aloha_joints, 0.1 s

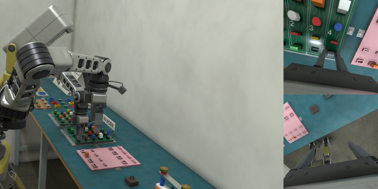R joints -14 131 34 123 -49 81 -133, 321 -243 284, 0 0 -100, 0 -100 0, 110. L joints 97 65 -118 129 -101 71 -101, 326 245 39, 0 0 -100, 23 -97 0, 31. Torso joints 380. Base. Camera 133 -1406 695, 28 93 -24, 96 -26 12
[1.702, 1.128, -2.063, 2.246, -1.766, 1.246, -1.771, 0.28, -0.236, 2.281, 0.590, 2.145, -0.852, 1.406, -2.329, 1.00, 0.380, 0.000, 0.000, 0.000]

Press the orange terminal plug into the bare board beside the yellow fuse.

[1.713, 1.134, -2.056, 2.255, -1.754, 1.259, -1.772, 0.28, -0.237, 2.281, 0.589, 2.146, -0.853, 1.405, -2.329, 1.00, 0.380, 0.000, 0.000, 0.000]
